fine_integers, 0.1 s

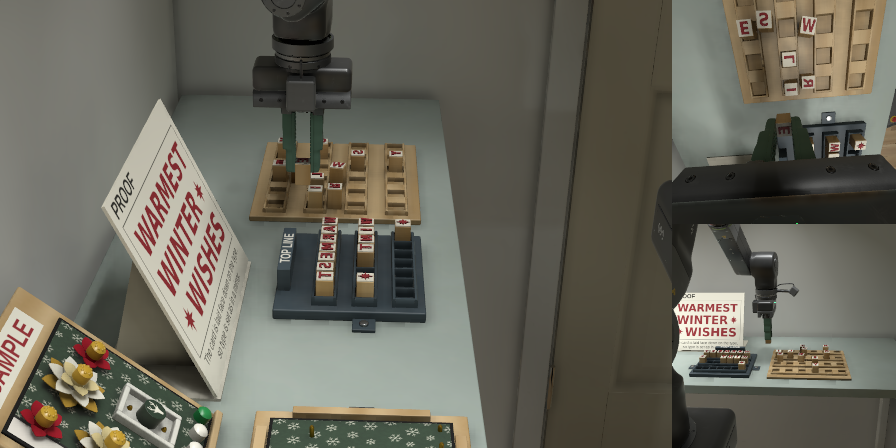R 582 -143 87, 0 -1 -100, -100 0 0, 17. Base. Camera 501 1077 597, 3 -90 -44, -100 -4 1
58223,-14269,8671,22230,-22140,128,1696,0,0,0

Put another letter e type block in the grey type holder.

55724,-9361,8730,22241,-22145,59,1002,-7,-6,0
